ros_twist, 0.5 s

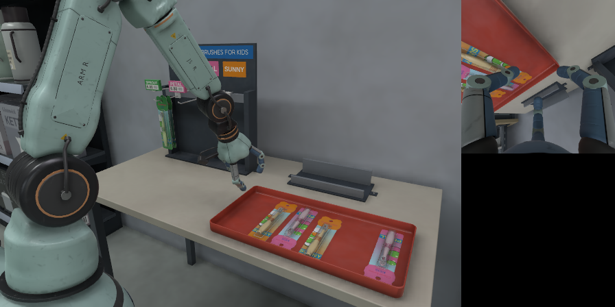R 442 -95 115, 42 -7 -90, 87 32 38, 70, tips 0 -43 146, 37 22 146, -37 21 146. Base. Camera -281 -535 493, 78 53 -34, 55 -83 -3

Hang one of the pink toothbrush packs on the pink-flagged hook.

twist: {linear: {x: -0.014, y: -0.231, z: -0.035}, angular: {x: 0.42, y: 0.53, z: -1.18}}
gripper: {position: 0.070}
thumb: {thumb_x: 0.000, thumb_y: 0.000, thumb_z: 0.000}
index: {index_x: 0.000, index_y: 0.000, index_z: 0.000}
middle: {middle_x: 0.000, middle_y: 0.000, middle_z: 0.000}
cmd_vel: {linear: {x: 0.000, y: 0.000}, angular: {z: 0.000}}
